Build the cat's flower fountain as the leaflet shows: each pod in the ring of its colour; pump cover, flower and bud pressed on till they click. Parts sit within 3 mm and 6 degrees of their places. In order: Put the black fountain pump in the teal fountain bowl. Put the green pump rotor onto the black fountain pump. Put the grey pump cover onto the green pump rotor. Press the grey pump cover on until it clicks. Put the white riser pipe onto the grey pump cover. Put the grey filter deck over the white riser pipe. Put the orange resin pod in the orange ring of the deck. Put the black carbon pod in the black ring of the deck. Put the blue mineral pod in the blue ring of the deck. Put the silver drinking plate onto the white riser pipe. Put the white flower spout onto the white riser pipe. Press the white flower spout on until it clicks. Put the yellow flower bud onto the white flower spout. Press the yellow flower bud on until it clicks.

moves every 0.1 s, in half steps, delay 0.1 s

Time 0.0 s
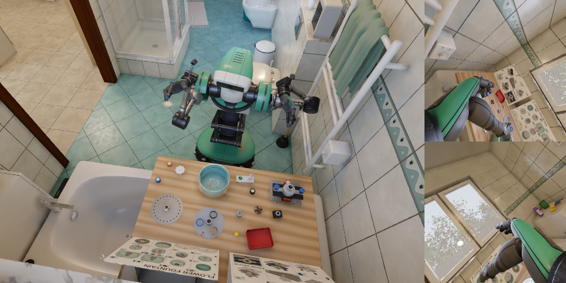C554 R467692451528495404409468475096t515488623i521606624m504606625r487607622l472604602e457786496 L593725454438512423423473558096t515512623i521394624m504394625r487393622l472396602e665768520

hold
R500494502 L500496502
R500484506e516490500 L500486504e500488504
R502474508498500500500e528482503 L502474506498500500500e502476508
R502462510e528474509 L502462508e502466512
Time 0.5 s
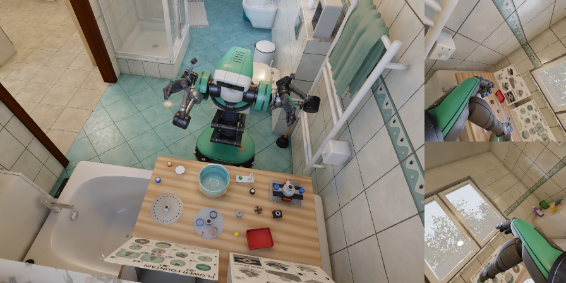C554 R467689452528494404409468475096t515488623i521606624m504606625r487607622l472604602e459784496 L593723455438512423423473558096t515512623i521394624m504394625r487393622l472396602e665767521

R502458506e526468513 L500460504e502456514
R500450504e528458515 L500450504e505444518
R500446502500500500500e528452515 L500446502500500500500e505436524
R502446500e524452515 L500446502e505434526
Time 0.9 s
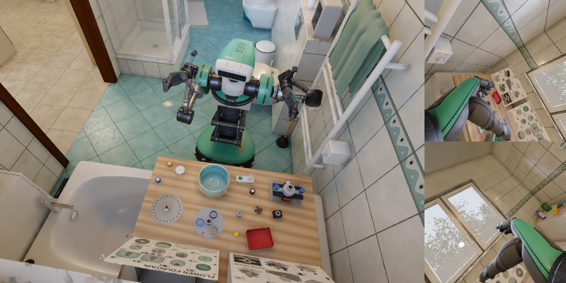C554 R467679453528494404409468475096t515488623i521606624m504606625r487607622l472604602e465776498 L593712456437511423423474558096t515512623i521394624m504394625r487393622l472396602e666757524

R500454500e521458517 L500454500e505442522
R498460500e519464519 L500458500e505448518
R500460500e517464520 L500458500e505448518
R500458500e517462518 L500458500e505444520
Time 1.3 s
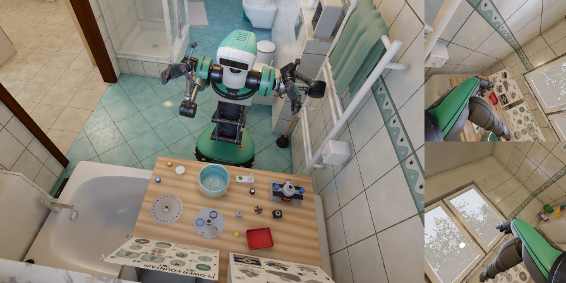C554 R467667454529493404409467475096t515488623i521606624m504606625r487607622l472604602e471764503 L593701456437511423423474559096t515512623i521394624m504394625r487393622l472396602e667740530

R500458500e516460516 L500458500e505442522
R500460500e516462516 L500462500e505446520
R500462498e515464518 L500462500e503448518
R500462498e515462518 L500460500e505442520
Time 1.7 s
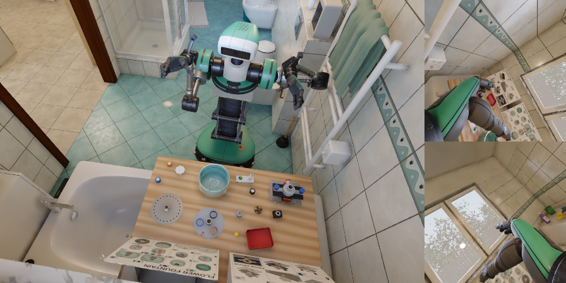C554 R467659453529494404409467475096t515488623i521606624m504606625r487607622l472604602e473757506 L593693456437511423423474559096t515512623i521394624m504394625r487393622l472396602e668731534

R500458500e514460516 L500458500e505436524
R500458500e516460514 L498456500e503436524
R498462498e514462514 L498462500e503440520
R498464498e514464514 L500464500e503442522
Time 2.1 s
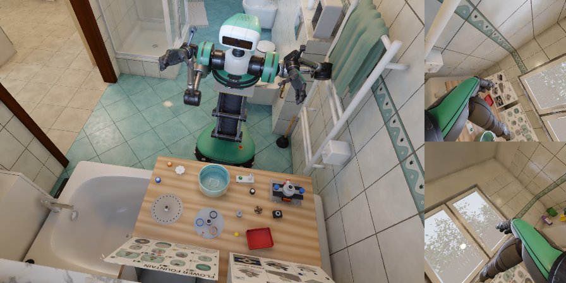C554 R467650453529493404409467475096t515488623i521606624m504606625r487607622l472604602e477748509 L593684456437511423423474559096t515512623i521394624m504394625r487393622l472396602e668717539

R500462498e514462514 L500462498e503440524
R500462498e516460514 L500460498e501434524
R500462498e516460512 L500460500e501434522
R500464498e514460512 L500462500e501438520
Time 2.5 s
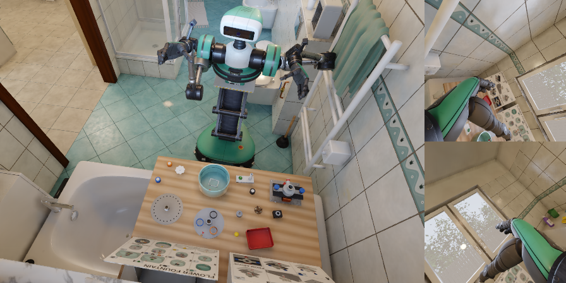C554 R467642453529494404409467475096t515488623i521606624m504606625r487607622l472604602e480740512 L593676455437511423423473558096t515512623i521394624m504394625r487393622l472396602e669704544

R500462498e516460512 L500464498e499436520
R500462498e518458511 L498462498e499436518
R500468498502500500500e520462511 L498468498502500498500e500442514
R498478498e520472511 L500476498e500454510
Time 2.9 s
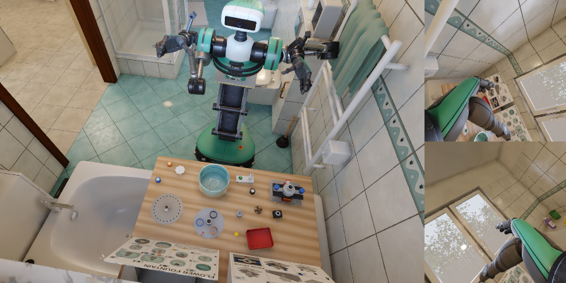C554 R467633452529494404409468475096t515488623i521606624m504606625r487607622l472604602e484729515 L593667455438512423423473558096t515512623i521394624m504394625r487393622l472396602e669687549

R498486496e518482507 L500484498e500472508
R500496496e516492502 Le500488504
L500500498
hold
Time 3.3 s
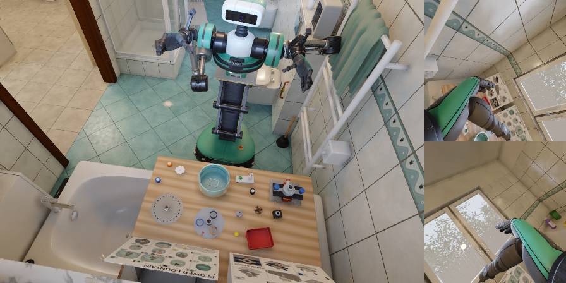C554 R467633451529495404409468474096t515488623i521606624m504606625r487607622l472604602e488727516 L593666454438512423423473558096t515512623i521394624m504394625r487393622l472396602e669683550

hold
hold
L474512487
L445530468
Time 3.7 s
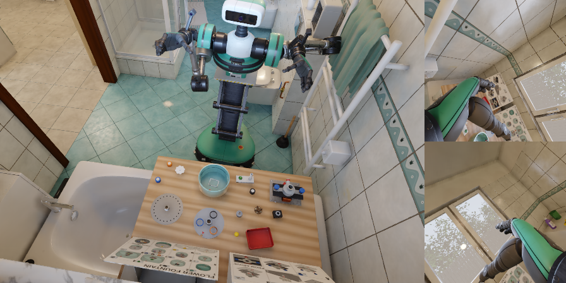C554 R467632451529495404409468475096t515488623i521606624m504606625r487607622l472604602e488727516 L593666454438512423423473558096t515512623i521394624m504394625r487393622l472396602e669683550

L423544458
L415548454
L413550453
L415550452
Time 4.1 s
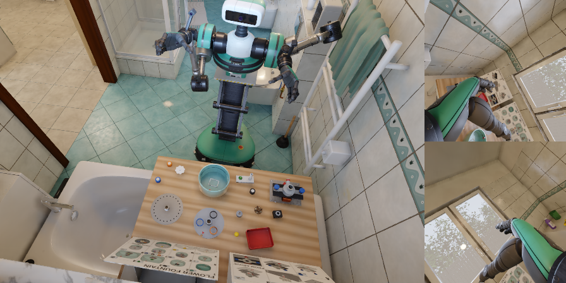C554 R467632451528495404409468475096t515488623i521606624m504606625r487607622l472604602e488727516 L577675444438512422423474557096t515512623i521394624m504394625r487393622l472396602e657661545

L423546458e426468426
L435538466e446496428
L463522479e473508453
L488506494e494504484
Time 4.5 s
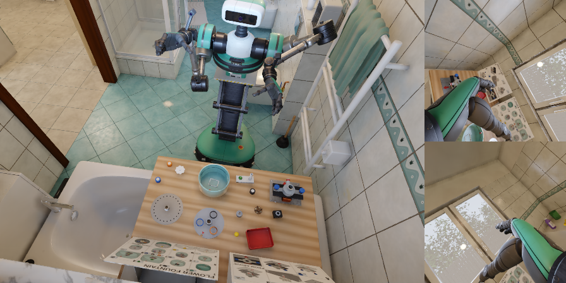C554 R466632451528495404409468475096t515488623i521606624m504606625r487607622l472604602e487727516 L561685436438513422423474558096t515512623i521394624m504394625r487393622l472396602e641653529

L500500502e502502500
Le502500502
hold
hold
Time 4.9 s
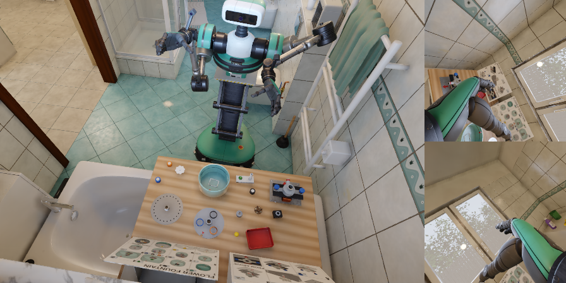C554 R467632452529495404409468475096t515488623i521606624m504606625r487607622l472604602e487727516 L561685435438512423423473558096t515512623i521394624m504394625r487393622l472396602e640653527

hold
L500498500
hold
hold
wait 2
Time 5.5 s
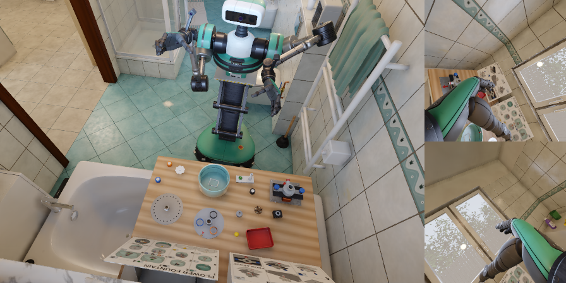C554 R467632451529495404409468475096t515488623i521606624m504606625r487607622l472604602e487727516 L561685435438512423423474558096t515512623i521394624m504394625r487393622l472396602e640653527

B501500500
B504499501
B509498501
B514496502
B518495502
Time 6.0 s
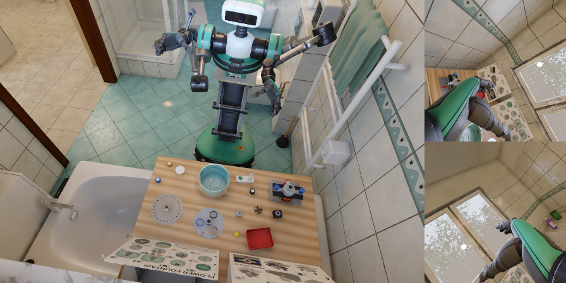C554 R466632450529494404409467475096t515488623i521606624m504606625r487607622l472604602e487727514 L560685434438512422423474558096t515512623i521394624m504394625r487393622l472396602e640653525

B522494503
B526493504
B530492504
B533492504
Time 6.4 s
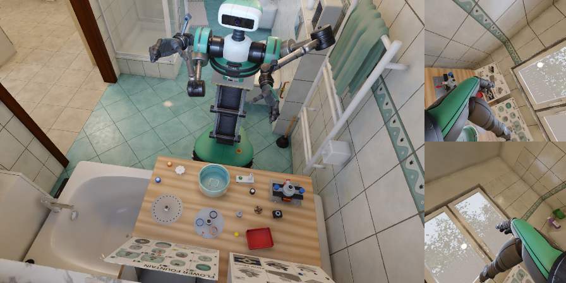C554 R463632439530494405409468474096t515488623i521606624m504606625r487607622l472604602e483727505 L557685424439512422422474557096t515512623i521394624m504394625r487393622l472396602e636653517

B536491505
B538491505
B539490505
B540490506
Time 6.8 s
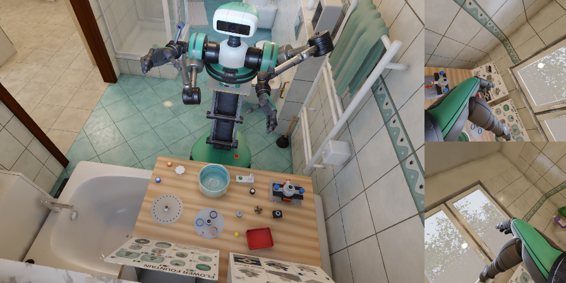C554 R457632422531495405410468472096t515488623i521606624m504606625r487607622l472604602e477727490 L552685409440512421421474556096t515512623i521394624m504394625r487393622l472396602e630653504

B541490506
B541490505
B540489505
B539490506
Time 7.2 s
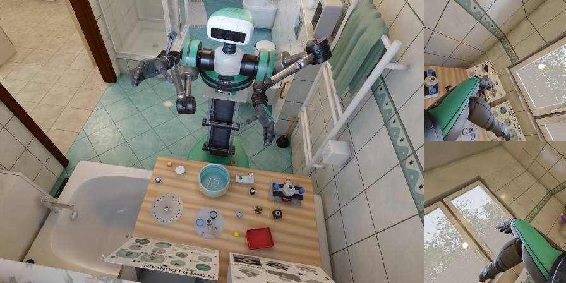C554 R452632404533495406410468471096t515488623i521606624m504606625r487607622l472604602e471727472 L547685392441512420420474554096t515512623i521394624m504394625r487393622l472396602e623653489

B537491505
B535491504
B532492504
B529493504
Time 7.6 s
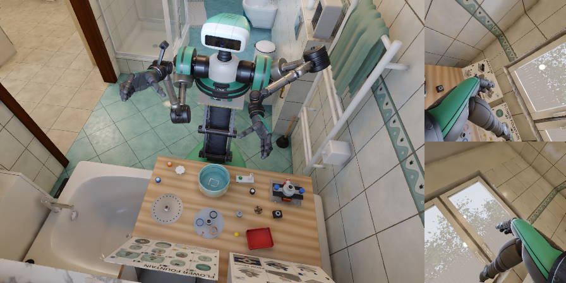C554 R448632388534495406411468469096t515488623i521606624m504606625r487607622l472604602e465727456 L543685377443512419419473553096t515512623i521394624m504394625r487393622l472396602e617653475

B525494504
B521494503
B516495502
B512497502
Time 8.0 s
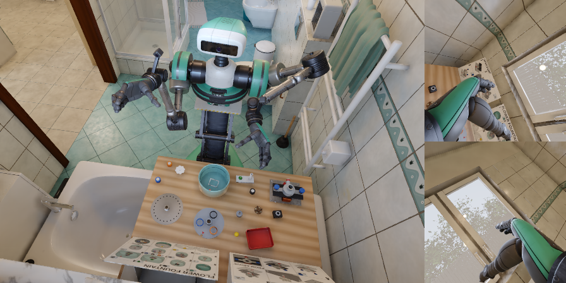C554 R445632377535495406411468468096t515488623i521606624m504606625r487607622l472604602e462727444 L540685367443512419419473552096t515512623i521394624m504394625r487393622l472396602e613653465

B508499501
hold
hold
hold
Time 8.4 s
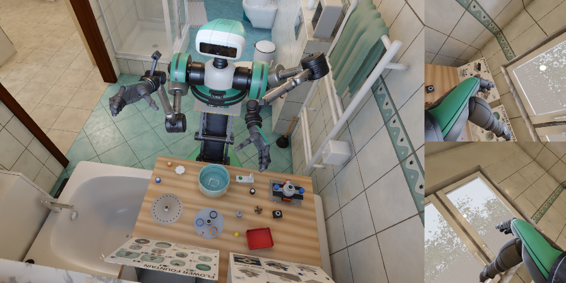C554 R445632374535495407411468468096t515488623i521606624m504606625r487607622l472604602e461727441 L540685365444512418419473552096t515512623i521394624m504394625r487393622l472396602e612653462

hold
hold
hold
hold
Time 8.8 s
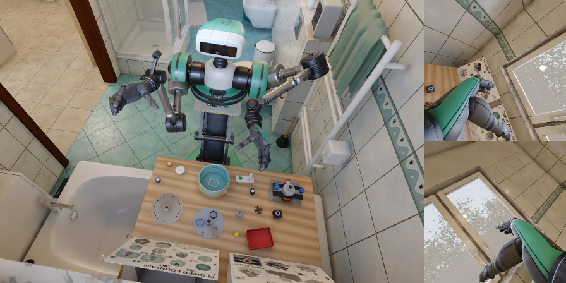C554 R444632375535495407411468468096t515488623i521606624m504606625r487607622l472604602e461727441 L540685365444512418419474552096t515512623i521394624m504394625r487393622l472396602e612653462

hold
R500498502
hold
hold
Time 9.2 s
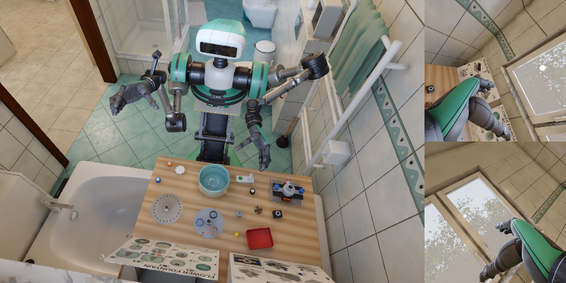C554 R445632375535494407411468468096t515488623i521606624m504606625r487607622l472604602e461727441 L540685365444512418419474552096t515512623i521394624m504394625r487393622l472396602e612653462

L504502500502500502500
L510506498504498504500
L520510497508496510500
L528516497514496516500e516506514
L536522497519496519500e521508519
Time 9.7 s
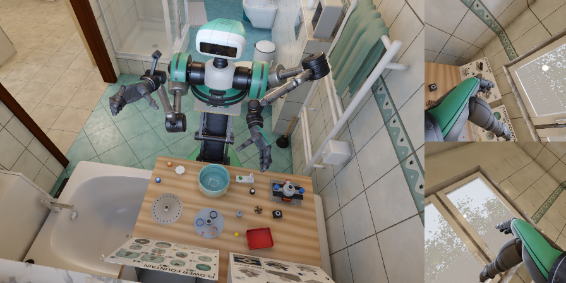C554 R444632375535495407411468468096t515488623i521606624m504606625r487607622l472604602e461727441 L542686365444513418419469550096t515512623i521394624m504394625r487393622l472396602e614655462

L540526499523494525500e527514519
L542530501527494533500e533520521
L542532505529494539500e535524525
L540534507529496547500e539530527
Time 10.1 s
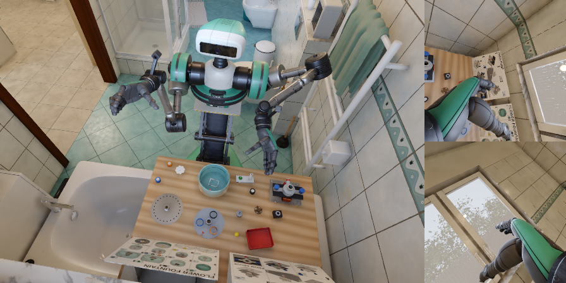C554 R444632375535495407411468468096t515488623i521606624m504606625r487607622l472604602e461727440 L551693365445515418428442538096t515512623i521394624m504394625r487393622l472396602e621659468

L532532509530496555500e541536527
L526524513530496563500e541542527
L518520513528496571500e541550529
L512508512526496579500e539556527
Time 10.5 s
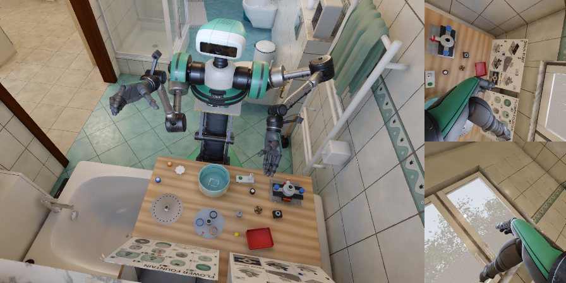C554 R444632375535495407411468468096t515488623i521606624m504606625r487607622l472604602e461727441 L557699367442510419455413521096t515512623i521394624m504394625r487393622l472396602e628665473

L506498508525496585500e537562523
L506484502521496591500e533568519
L508476496519494597500e530576515
L514470490517490602500e524582509
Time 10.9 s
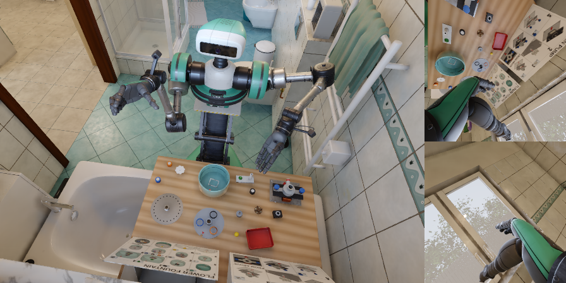C554 R445632375535495407411468468096t515488623i521606624m504606625r487607622l472604602e461727440 L559698368447487416518402504096t515512623i521394624m504394625r487393622l472396602e636679478

L522468483519486603500e518582505
L529474475521486603500e512590500
Re500498500 L535484467523484601500e504590490
L537502463527480597500
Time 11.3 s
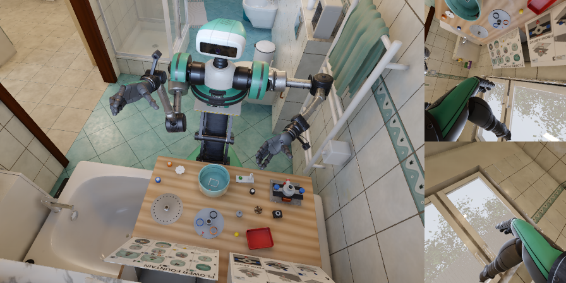C554 R445632375535495407411468468096t515488623i521606624m504606625r487607622l472604602e461727440 L565690364475467409582443498096t515512623i521394624m504394625r487393622l472396602e640696479

L529520459533480595500
L519542455539482589500e481584471
L503560458542484581500
L489576462548484575500e471570465
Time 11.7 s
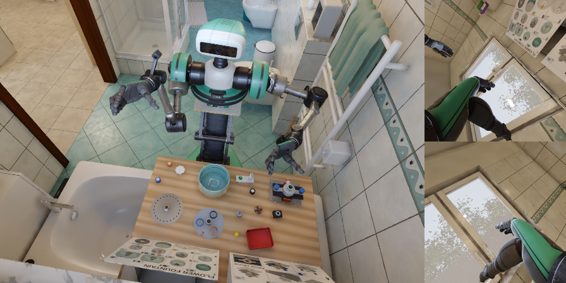C554 R445632375535495407411468468096t515488623i521606624m504606625r487607622l472604602e461727441 L573695355509486401599512507096t515512623i521394624m504394625r487393622l472396602e638714474

L485582468552484567500e467562465
L487588474556482556500e467552469
L496592484557478546500e469544475
L506590496559478536500e473538481
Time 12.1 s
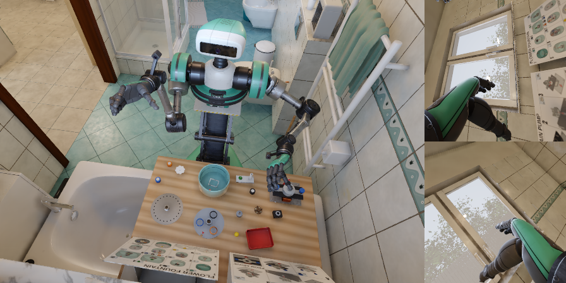C554 R444632375535495407411468468096t515488623i521606624m504606625r487607622l472604602e461727441 L571714348518531407580551532096t515512623i521394624m504394625r487393622l472396602e631728467

L512586508557480526500e478532487
L511580518553484518500e480526491
L505572524550488515500e482522493
L499562530544492513500e484518492
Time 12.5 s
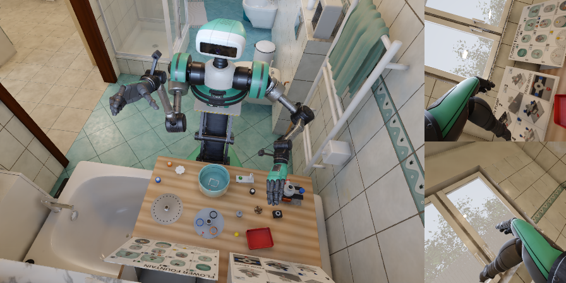C554 R445632375535495407411468468096t515488623i521606624m504606625r487607622l472604602e461727441 L572735350519571432561546565096t515512623i521394624m504394625r487393622l472396602e626735464

L493552532540496511500e486518494
L493542532534500509500e488516494
L493532528528500507500e490512496
L493526522522500505500e492508496
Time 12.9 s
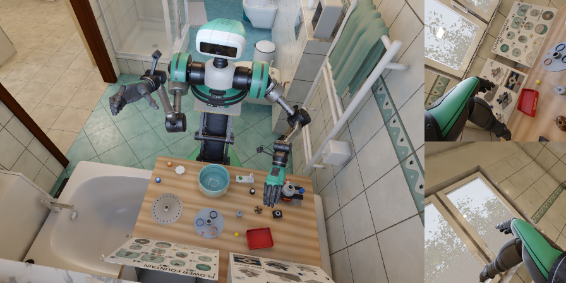C554 R444632375535494407411468468096t515488623i521606624m504606625r487607622l472604602e461727441 L571748357514589457556529578096t515512623i521394624m504394625r487393622l472396602e623739463

L494514516514502504500e494504498
L498508510508502502500
hold
L500500500
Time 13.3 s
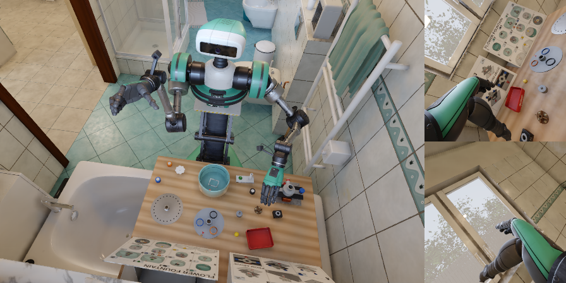C554 R444632375535495407411468468096t515488623i521606624m504606625r487607622l472604602e461727441 L570752362511594468556521580096t515512623i521394624m504394625r487393622l472396602e622740462

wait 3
Lr500502501
Li501500500m501500500r500525500l501510505
Li502500500m502500500r501555484l504540505
Li502500500r502559458l507562483
